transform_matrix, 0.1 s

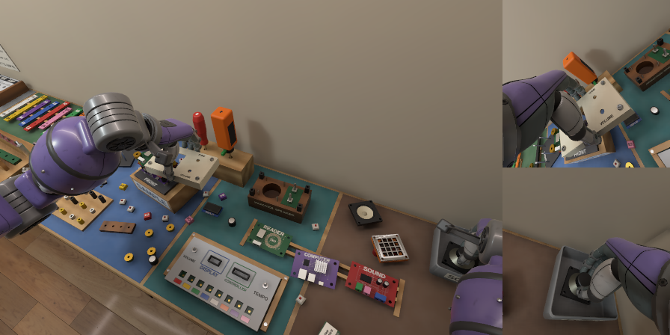R 610 -440 36, 0 0 -100, 94 -33 1, 24, tips 15 27 124, 24 66 125, 6 67 125, -10 43 56. L 484 164 187, 1 14 -99, -100 0 -1, 75, tips 14 -3 125, 21 -93 126, 3 -92 125, -13 -91 121. Base. Camera 182 -197 630, 58 36 -74, 45 -89 -7
right matrix: 0.334 0.943 0.004 0.610 0.943 -0.334 -0.003 -0.440 -0.001 0.005 -1.000 0.036; gripper: 0.024; thumb: 0.015 0.027 0.124; index: 0.024 0.066 0.125; middle: 0.006 0.067 0.125; ring: -0.010 0.043 0.056
left matrix: 0.000 -1.000 0.014 0.484 -0.990 0.002 0.139 0.164 -0.139 -0.013 -0.990 0.187; gripper: 0.075; thumb: 0.014 -0.003 0.125; index: 0.021 -0.093 0.126; middle: 0.003 -0.092 0.125; ring: -0.013 -0.091 0.121
base: 0.000 0.000 0.000

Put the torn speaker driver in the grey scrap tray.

right matrix: 0.334 0.943 0.003 0.610 0.943 -0.334 -0.003 -0.440 -0.002 0.003 -1.000 0.035; gripper: 0.011; thumb: 0.015 0.026 0.124; index: 0.024 0.067 0.125; middle: 0.006 0.068 0.125
left matrix: 0.000 -1.000 0.014 0.484 -0.990 0.002 0.140 0.164 -0.140 -0.014 -0.990 0.188; gripper: 0.060; thumb: 0.014 -0.028 0.124; index: 0.021 -0.081 0.126; middle: 0.004 -0.084 0.124; ring: -0.013 -0.088 0.122
